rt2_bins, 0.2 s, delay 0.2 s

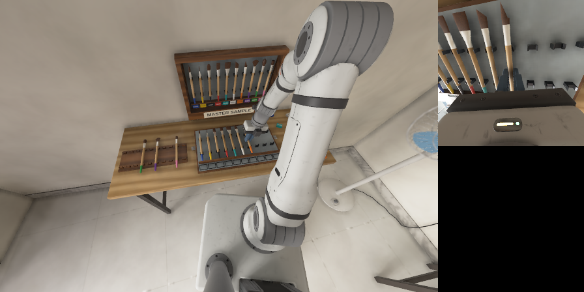R 467 37 29, -4 19 -98, 23 -95 -19, 9. Base. Camera -6 156 655, 55 4 -83, 8 -100 0

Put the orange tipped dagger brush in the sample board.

0 128 128 123 128 128 128 254 128 128 128
